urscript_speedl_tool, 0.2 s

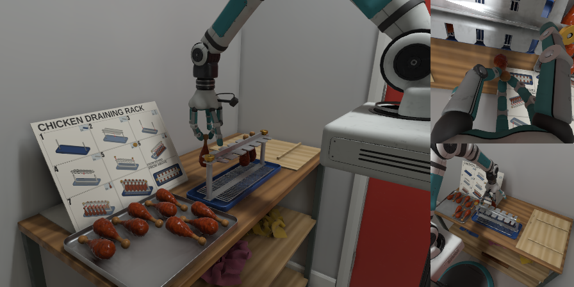R -28 277 958, 0 100 -1, -98 0 -18, 14, tips 0 -15 147, 94 -31 143, 10 14 147, -7 10 145, -93 -30 143. Base. Camera 1234, 1 30 95, 100 -2 0

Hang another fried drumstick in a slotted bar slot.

speedl(in_tool([-0.112, -0.170, 0.022, -0.01, 0.01, -1.49]), a=5)
rq_move(255)
set_thumb([0.000, 0.000, 0.000])
set_index([0.000, 0.000, 0.000])
set_middle([0.000, 0.000, 0.000])
set_ring([0.000, 0.000, 0.000])
set_little([0.000, 0.000, 0.000])
set_base([0.000, 0.000, 0.00])
